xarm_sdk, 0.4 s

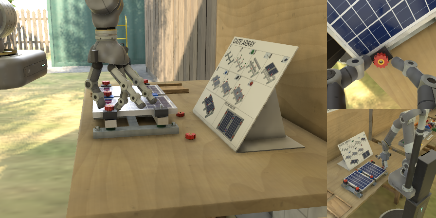R 384 -15 101, 1 0 -100, 89 -46 1, 35, tips 0 -30 176, 30 124 157, 0 28 178, -30 125 157. Base. Camera 555 -1069 348, -2 97 -25, 100 1 -1
arm.set_servo_cartesian([384.3, -15.5, 101.4, 179.6, -0.1, 62.3])
arm.set_gripper_position(198)
arm.move_thumb(0.0, -30.3, 175.5)
arm.move_index(30.3, 124.3, 157.3)
arm.move_middle(0.0, 28.4, 178.2)
arm.move_ring(-30.3, 124.6, 157.0)
base.move(0.0, 0.0, 0.0)

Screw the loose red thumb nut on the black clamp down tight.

arm.set_servo_cartesian([384.0, -15.2, 101.4, 180.0, 0.1, 110.1])
arm.set_gripper_position(155)
arm.move_thumb(0.0, -24.3, 175.5)
arm.move_index(30.3, 125.1, 157.2)
arm.move_middle(0.0, 23.4, 178.2)
arm.move_ring(-30.3, 125.0, 157.2)
base.move(0.1, 0.0, 0.0)
